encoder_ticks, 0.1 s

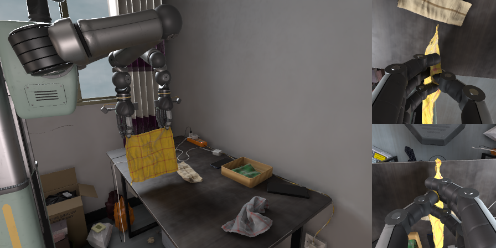R joints 106 4 -103 130 -71 4 116, 299 13 1014, 0 0 -100, -15 99 0, 0, tips 0 -4 146, 23 -3 145, 0 11 150, -23 -3 145. L joints 113 13 -120 104 -60 16 -82, 489 39 1014, -1 -1 -100, 15 -99 1, 0, tips 0 6 145, 23 -1 145, 0 -10 149, -23 2 144. Torso joints 811. Base. Camera 147 -872 1255, 43 87 -23, 89 -45 -4
3258,2093,871,3528,1245,2098,3373,0,0,-4,146,23,-3,145,0,11,150,-23,-3,145,3333,2195,683,3232,1363,2232,1113,0,0,6,145,23,-1,145,0,-10,149,-23,2,144,811,0,0,2048

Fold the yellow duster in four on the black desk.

3253,2091,873,3521,1246,2102,3386,0,0,7,141,23,-3,145,0,-4,145,-23,-2,145,3334,2187,681,3230,1364,2227,1102,0,0,-3,141,23,-1,145,0,3,145,-23,2,144,811,0,0,2048
